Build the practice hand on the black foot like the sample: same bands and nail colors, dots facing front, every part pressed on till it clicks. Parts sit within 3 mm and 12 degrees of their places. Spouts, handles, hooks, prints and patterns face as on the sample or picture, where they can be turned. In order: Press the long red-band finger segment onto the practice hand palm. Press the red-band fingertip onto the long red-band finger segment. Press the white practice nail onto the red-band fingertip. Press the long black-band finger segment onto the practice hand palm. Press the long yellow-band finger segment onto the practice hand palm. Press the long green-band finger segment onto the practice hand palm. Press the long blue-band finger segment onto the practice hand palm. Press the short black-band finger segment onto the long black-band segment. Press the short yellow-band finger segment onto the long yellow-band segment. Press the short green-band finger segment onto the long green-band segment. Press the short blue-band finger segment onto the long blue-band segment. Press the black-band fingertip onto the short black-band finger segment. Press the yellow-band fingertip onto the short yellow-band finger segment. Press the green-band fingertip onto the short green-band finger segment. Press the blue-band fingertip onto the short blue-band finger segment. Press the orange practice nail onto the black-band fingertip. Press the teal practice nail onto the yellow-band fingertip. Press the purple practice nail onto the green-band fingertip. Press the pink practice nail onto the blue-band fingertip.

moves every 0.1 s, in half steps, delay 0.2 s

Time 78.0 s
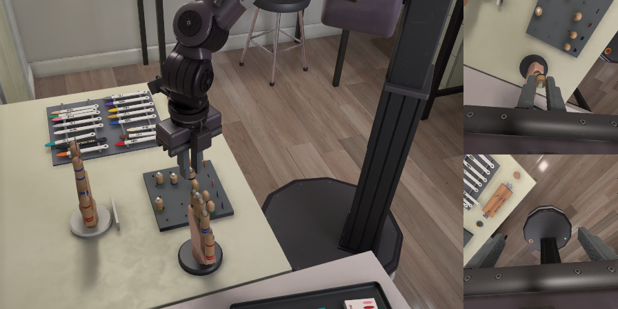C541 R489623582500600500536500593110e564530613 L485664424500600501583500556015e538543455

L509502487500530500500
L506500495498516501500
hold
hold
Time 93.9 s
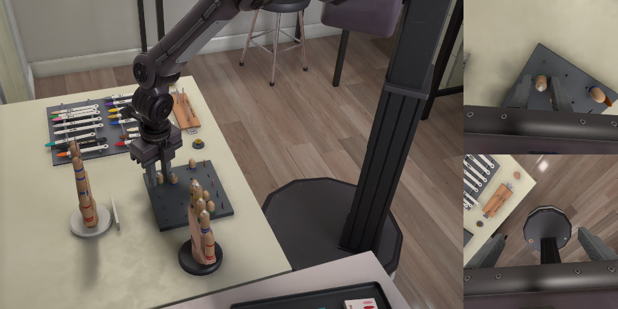C541 R489623582500600500536500593110e565530613 L463705463500600500569500572028e510577450

hold
hold
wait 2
L503484501
L504468500
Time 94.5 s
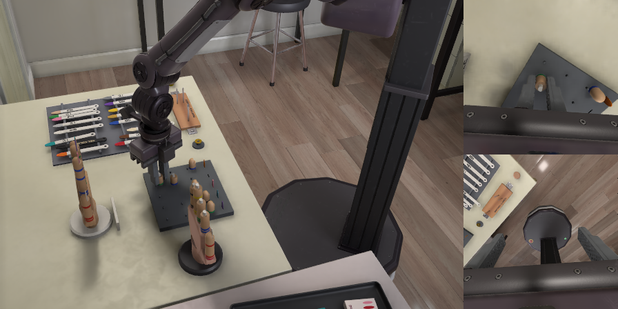C541 R489623582500600500536500593110e565530613 L463705463500600500569500572015e510577450

L510454488500502500500
L517446476500506500500
L524438463500508500500
L526432455500508500500
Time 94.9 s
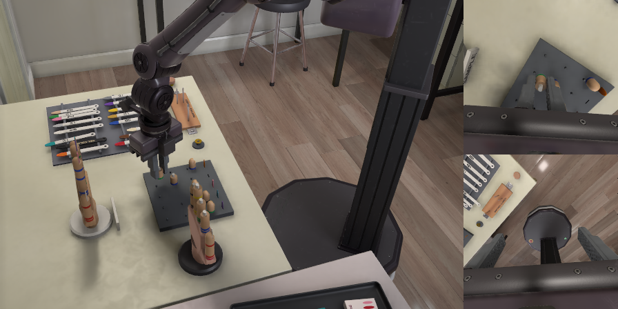C541 R489623582500600500536500593110e565530613 L464696460500600501570500571015e515571448

L530428449500508500500
L534426442499510498500
L536424439499512498500
L537424436500512500500
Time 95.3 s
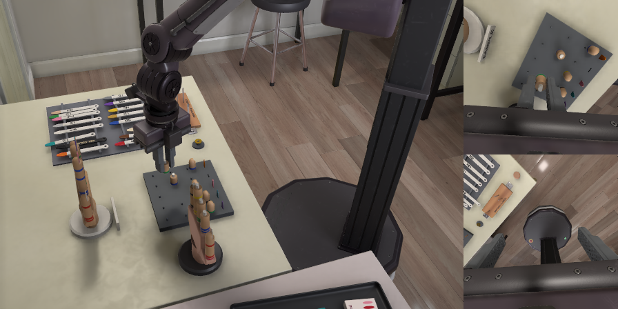C541 R489623582500600500536500593110e565530613 L470681449500600501575500566015e526557449

L539428435500512500500
L538432433500512500500
L536436434500512500500
L536442434497512499500
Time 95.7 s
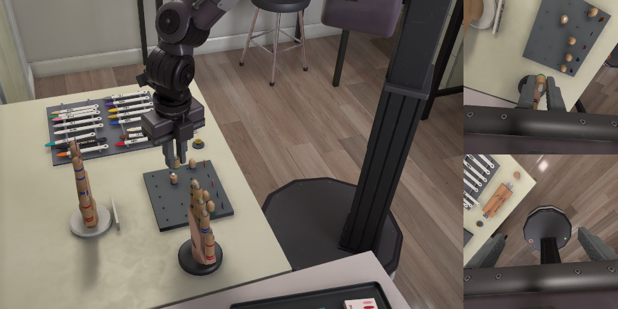C541 R489623582500600500536500593110e564530613 L477667436500600501580500560015e534548452

L536452439497510499500e526490502
L535462442500510500500
L534480447502510499500
L527494452500508500500
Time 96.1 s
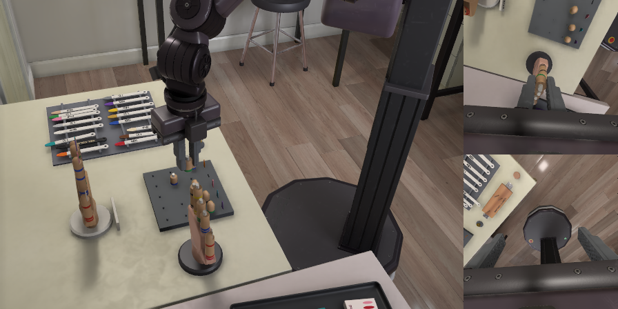C541 R489623582500600500536500593110e564530613 L485655420500600500586500552015e543542455

L521518462498506501500
L517532471498506501500
L512522485
L507506496
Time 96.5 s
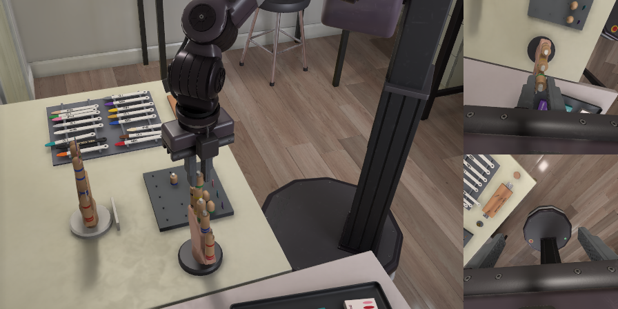C541 R489623582500600500536500593110e564530613 L490658411500600500588500547015e543544453

L504498503500500500500
hold
L501500502
L501510502
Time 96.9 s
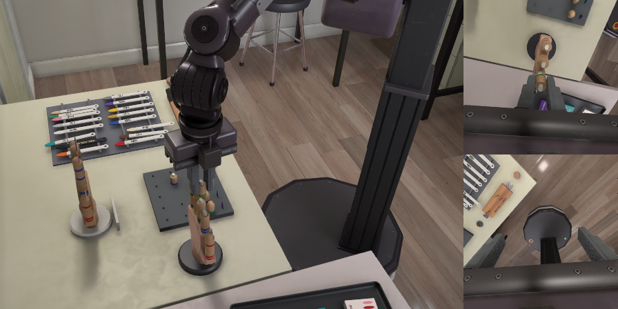C541 R489623582500600500536500593110e565530613 L490659410500600500589500546015e543544452

L503518501
L503518501
L503514501
L504516503
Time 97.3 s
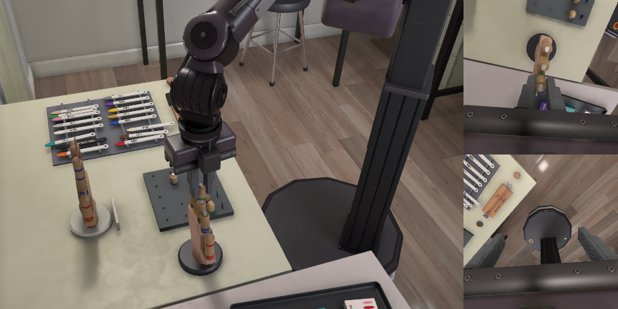C541 R489623582500600500536500593110e564530613 L490662410500600500589500546015e542546451

L504520503
L504520503
L504526503
hold
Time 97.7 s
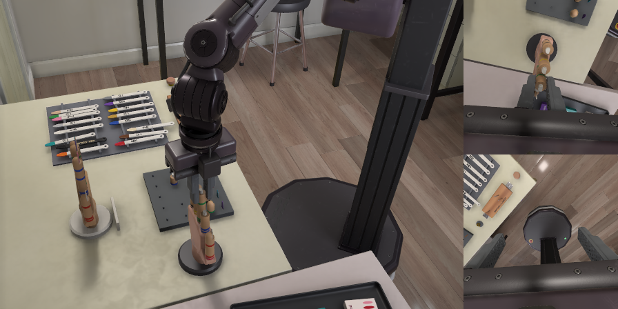C541 R490623583500600500536500593110e564530613 L490664410499600500589501546015e541548450

hold
hold
hold
L504510503
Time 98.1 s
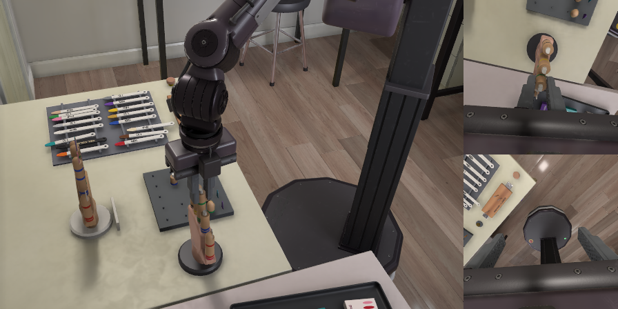C541 R490623583500600500536500593110e564530612 L490664410499600499589501546015e540548450

L504496503
L504494503
hold
hold
hold
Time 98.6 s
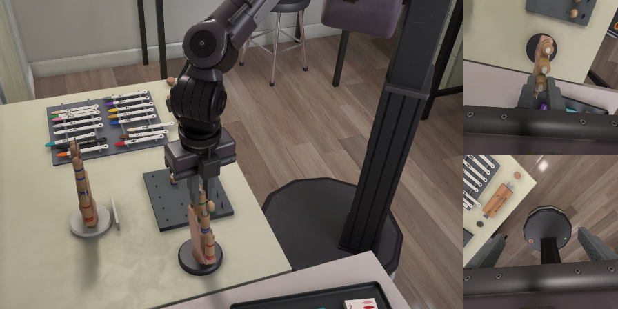C541 R489623582500600500536500593110e564530612 L490664410500600500589500546015e541547450

L502494504500500500513
hold
hold
L504494503
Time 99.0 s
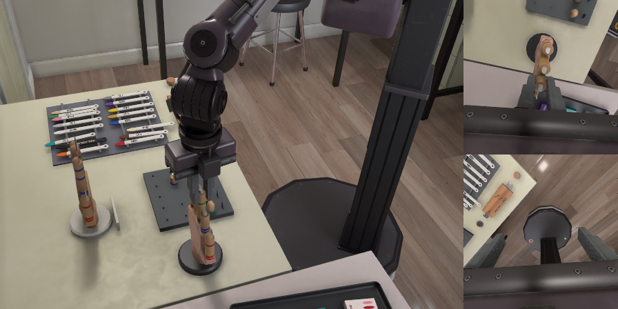C541 R489623582500600500536500593110e565530613 L490664410500600500589500546017e541547450

hold
hold
hold
hold
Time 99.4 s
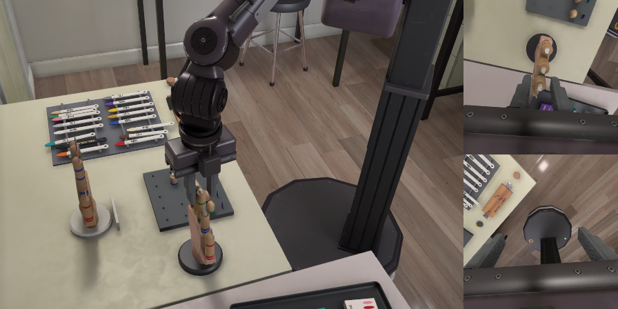C541 R489623582500600500536500593110e564530613 L490663410500600500589500546028e541547451

L503482501
L502468504500502500500
L497466517500504500500
L492472533500506500500
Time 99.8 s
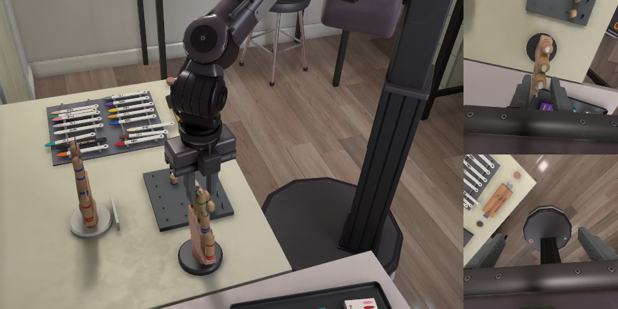C541 R489623582500600500536500593110e564530613 L490660410500600500589500546028e542545452

L487486545500508500500
L483504554500510500500
L478522563500512500500
L476536568500512500500
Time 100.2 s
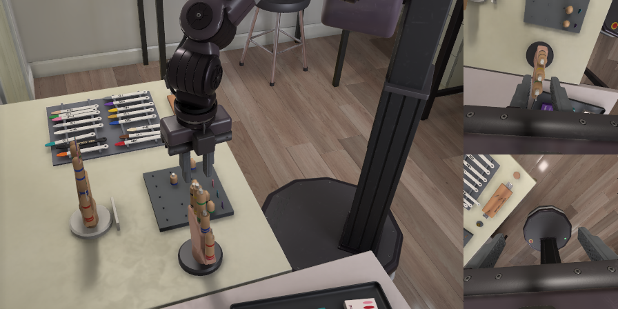C541 R489623582500600500536500593110e564530613 L487658420500600500592500540028e542542455

L477550574500514500500
L476558577501514502500
L475564578501514502500e460540478
L475568578500514500500
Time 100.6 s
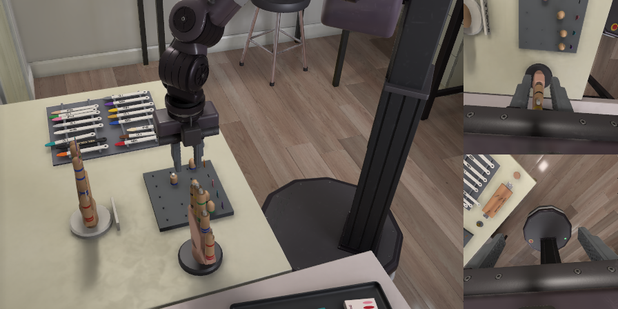C541 R489623582500600500536500593110e564530613 L481668436500600500595500531028e536546454

L475570574500514500500
L476568571500514500500
L477562565501512502500
L483556558501510502500
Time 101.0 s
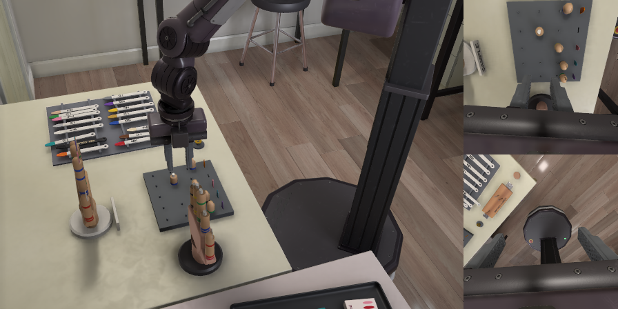C541 R489623582500600500536500593110e564530613 L475684452501600500598499520028e525556450

L487548549501510502500
L491536536500508500500
L495518521
hold
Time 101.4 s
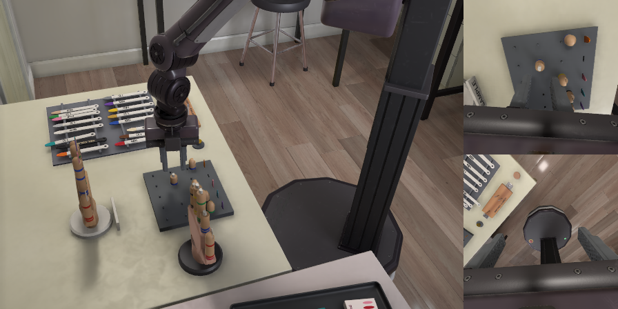C541 R489623582500600500536500593110e565530613 L471696463501600500599499513028e518567449

hold
hold
L504506498
L504518498
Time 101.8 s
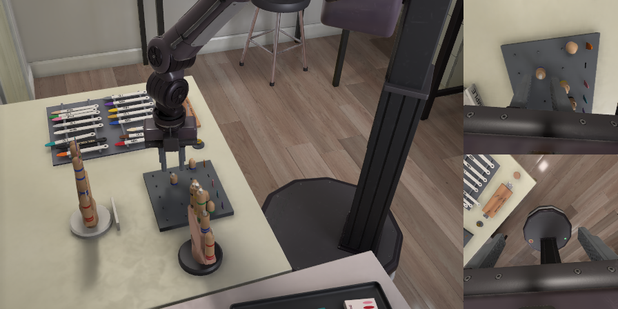C541 R489623582500600500536500593110e565530613 L471696464500600500599500513028e517568449

L502528499
L503532501
L503526501
L503516501
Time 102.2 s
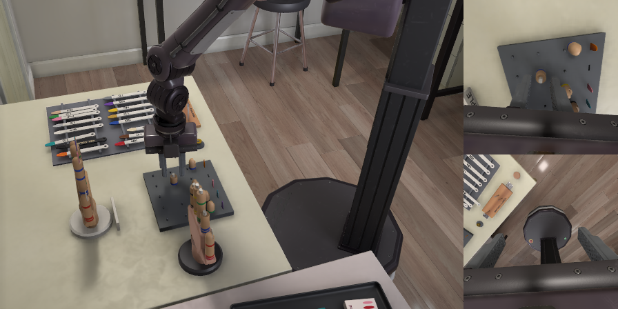C541 R489623582500600500536500593110e564530613 L471702463501600500599499513028e515573448

L503506501
L503500501
hold
L503498501499500503472
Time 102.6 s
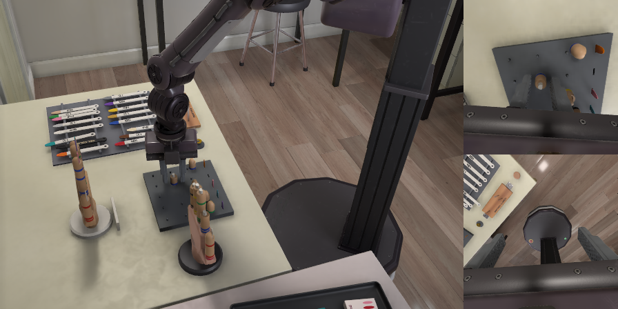C541 R489623582500600500536500593110e565530613 L471705463501600500599499513028e514575448

hold
L503498501500500500500
hold
hold
L503496501
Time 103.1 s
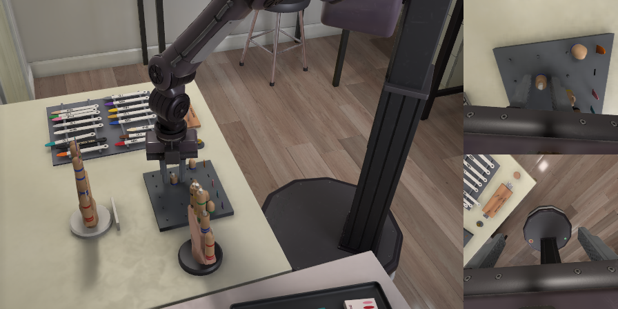C541 R489623582500600500536500593110e565530613 L471705463500600500599500513028e514575448

hold
hold
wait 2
L503482501
L504466498
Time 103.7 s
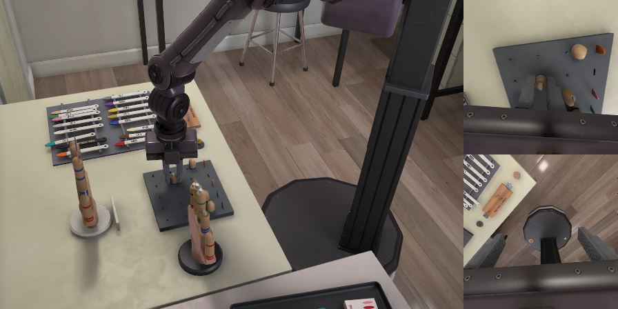C541 R489623582500600500536500593110e564530613 L471705463500600500599500513015e514575448

L510452488
L514442475500498500500
L518434460500494500500
L523430448500494500500
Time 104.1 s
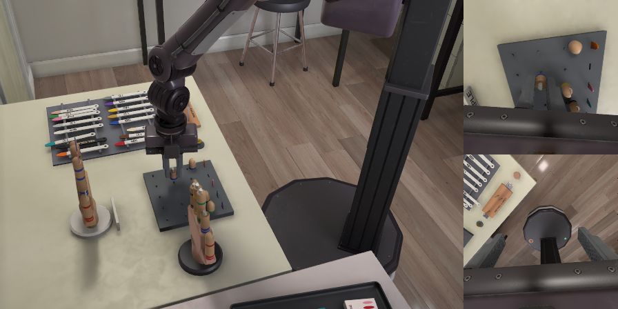C541 R489623582500600500536500593110e565530613 L472697461500600500599500513015e519566448

L526426442499494498500
L526422437499492498500
L528422432500492500500
L529422429500492500500
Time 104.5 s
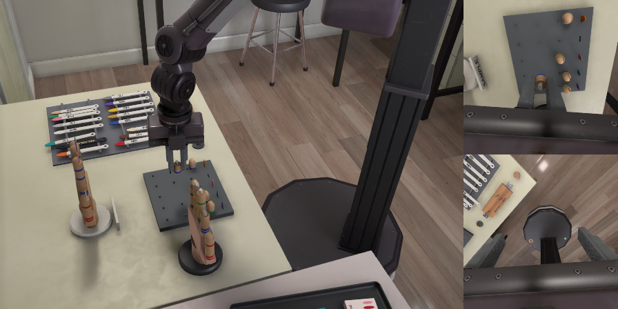C541 R489623582500600500536500593110e564530613 L476682449500600500598500518015e529553451

L530424426500492500500
L530428426500492500500
L530436426499492498500
L528444427499492498500
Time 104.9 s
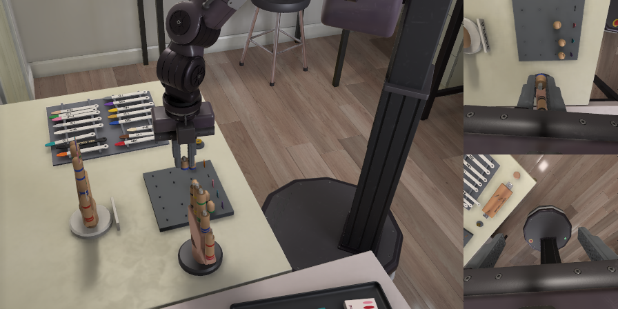C541 R489623582500600500536500593110e564530613 L482665433499600501597500524015e540543454

L528456432500492500500
L527466434500492500500
L525480440500492500500
L523494448498494501500
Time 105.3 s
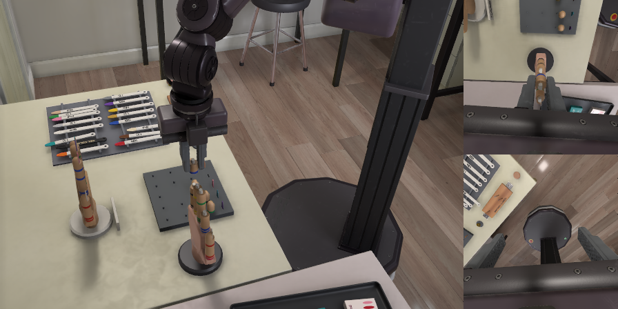C541 R489623582500600500536500593110e564530613 L488654417500600501595500530015e543541456

L519512459498496501500
L515526468500496500500
L509536482
L503536496
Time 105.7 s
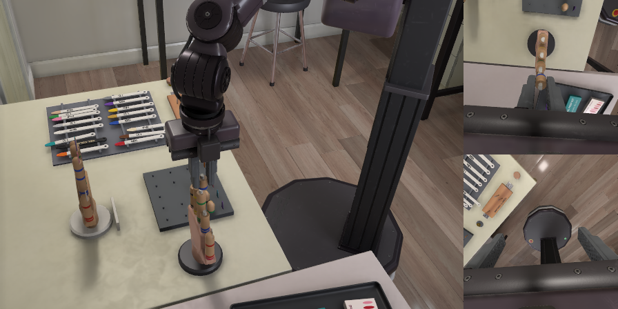C541 R489623582500600500536500593110e564530613 L492654406500600501594500534015e543544453

L504522503
hold
L504498503
hold
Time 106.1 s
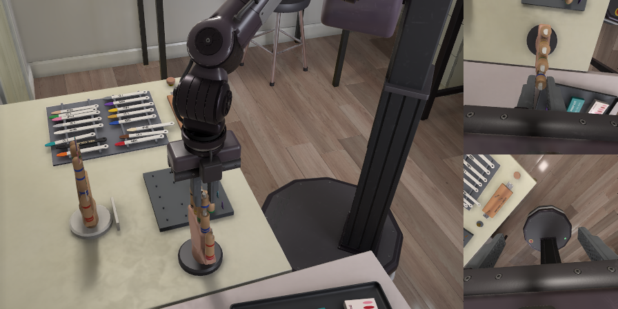C541 R489623582500600500536500593110e564530613 L492661404500600501594500535015e541546451

L503500501
L503508501
L503518501
L503518501
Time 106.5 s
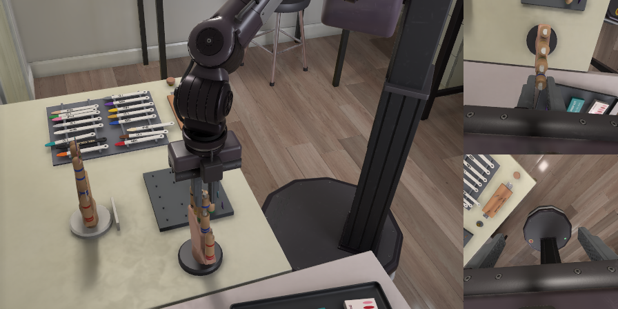C541 R489623582500600500536500593110e564530613 L492661405500600501594500535015e541547450

L503516501
L503516501
L503518501
L504518503
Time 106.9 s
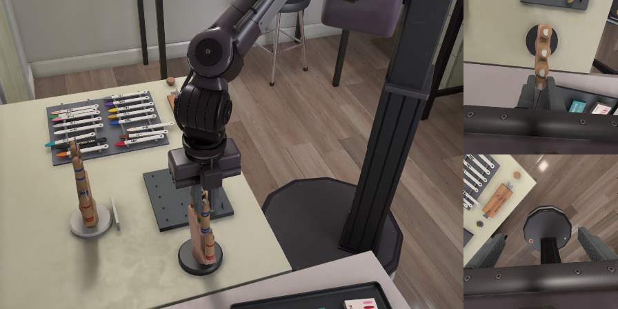C541 R489623582500600500536500593110e564530613 L492666404500600501594500535015e540549449

L504526503
hold
L504526503
hold
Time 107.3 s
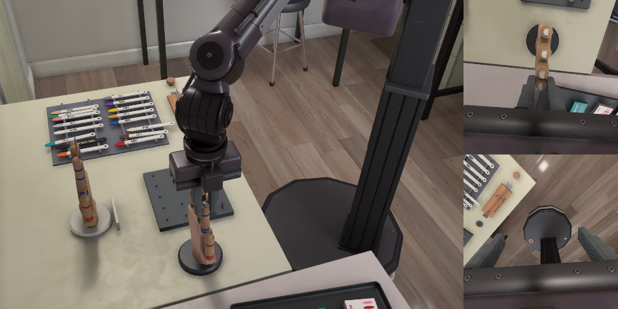C541 R490623583500600500536500593110e564530612 L492666404499600500594501535015e539550448

hold
L504510503
L504496503
L502494504
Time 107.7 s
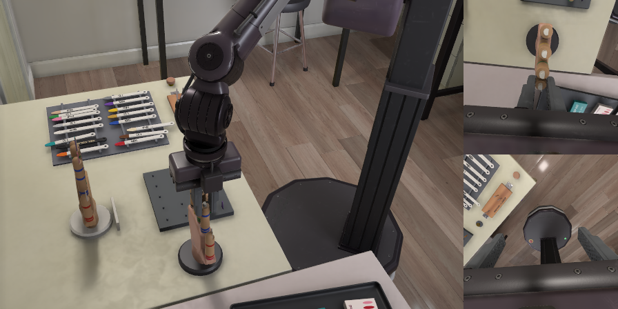C541 R490623582500600500536500593110e564530612 L492666404500600500594500535015e539550448

hold
L504494503498500501500
hold
L504494503500500500513
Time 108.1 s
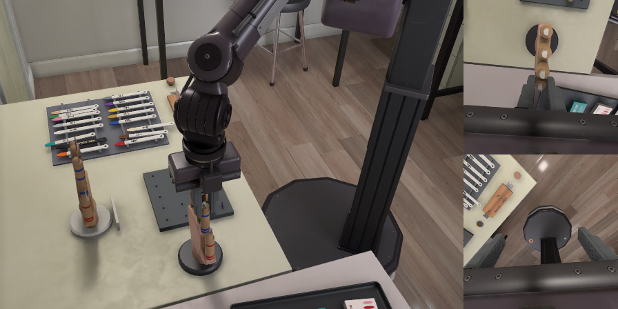C541 R489623582500600500536500593110e564530613 L492666404500600500594500535015e540549449

hold
hold
hold
hold
hold
